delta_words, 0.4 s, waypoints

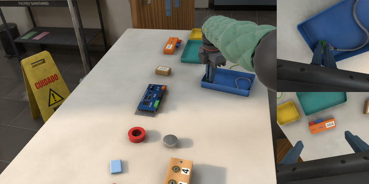R 118 402 1206, 0 100 0, -40 0 -92, 110. L 225 582 886, 0 100 0, 38 0 -93, 9. Camera 607, -6 58 82, 99 10 0

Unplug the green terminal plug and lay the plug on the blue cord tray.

R right 0 tipaway 0 L right 0 cw 1 open 15
